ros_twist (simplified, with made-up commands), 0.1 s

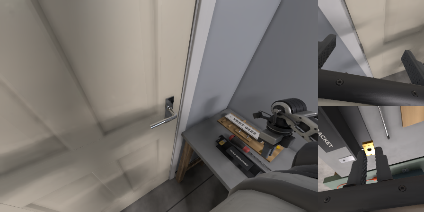R 133 -532 907, -26 1 -97, -4 -100 0, 15. L 222 445 1327, 83 -15 -54, -34 -90 -28, 110. Base. Head -26 41. Camera 116 -37 1365, 68 -33 -66, -44 -90 0

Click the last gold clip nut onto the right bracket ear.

right_twist: {linear: {x: -0.044, y: 0.120, z: 0.004}, angular: {x: -0.01, y: -0.02, z: -1.27}}
right_gripper: {position: 0.000}
left_twist: {linear: {x: 0.000, y: 0.000, z: 0.000}, angular: {x: 0.00, y: 0.00, z: 0.00}}
left_gripper: {position: 0.110}
cmd_vel: {linear: {x: 0.000, y: 0.000}, angular: {z: 0.00}}
head: {pan: 0.00, tilt: 0.00}
